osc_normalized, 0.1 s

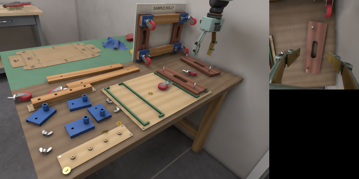R 930 -514 905, 0 1 -100, -20 -98 -1, 123. Base. Camera 357 581 1297, 64 -55 -54, -62 -79 7

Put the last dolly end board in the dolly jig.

[0.007, -0.001, -0.073, 0.000, 0.000, 0.000, -0.40, 0.000, 0.000, 0.000]
